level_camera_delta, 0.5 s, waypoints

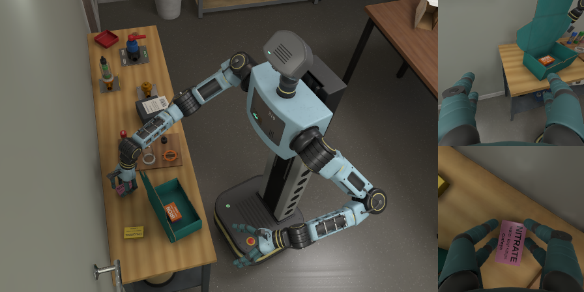R -335 1432 778, -25 93 -28, -75 0 67, 39, tips 19 -28 131, 19 28 131, -19 30 132, -19 -30 132. L 129 1308 495, -89 45 0, 0 0 100, 112, tips 19 66 131, 19 -66 131, -19 -66 131, -19 66 131. Base. Camera 1470, 4 82 57, 100 -5 0

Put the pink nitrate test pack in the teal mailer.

R502407555491487490499t500500500i500500500m500495499r500505499 L500500500i500500500m500500500r500500500 B500500500
